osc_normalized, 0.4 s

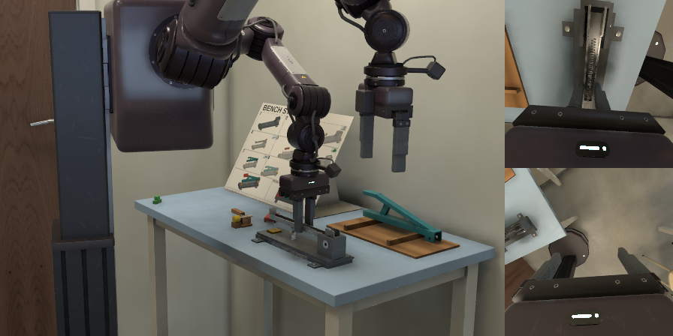R 376 -292 290, 0 0 -100, 0 -100 0, 110. L 378 93 59, 0 1 -100, -94 -33 0, 20. Base. Camera -126 -1305 506, 26 94 -21, 96 -26 0

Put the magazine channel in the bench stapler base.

[0.000, 0.000, 0.000, 0.000, 0.000, 0.000, -1.00, 0.003, 0.000, -0.023, 0.001, 0.001, 0.007, 0.99, 0.000, 0.000, 0.000]
